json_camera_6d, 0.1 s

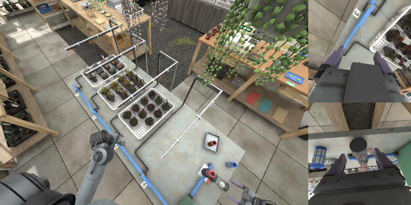R 513 582 738, -49 6 87, -60 70 -39, 84. L -236 266 714, 11 44 89, 35 -86 38, 94. Base. Camera 1002, 0 -49 -87
{"right": {"position": [0.513, 0.582, 0.738], "rotation": [0.632, 0.712, 0.307, -0.600, 0.700, -0.387], "gripper": 0.084}, "left": {"position": [-0.236, 0.266, 0.714], "rotation": [-0.932, -0.265, 0.248, 0.346, -0.857, 0.382], "gripper": 0.094}, "base": [0.000, 0.000, 0.000]}

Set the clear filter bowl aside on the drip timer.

{"right": {"position": [0.510, 0.582, 0.743], "rotation": [0.633, 0.711, 0.306, -0.600, 0.701, -0.387], "gripper": 0.084}, "left": {"position": [-0.236, 0.266, 0.714], "rotation": [-0.932, -0.265, 0.248, 0.346, -0.857, 0.382], "gripper": 0.094}, "base": [0.000, 0.000, 0.000]}
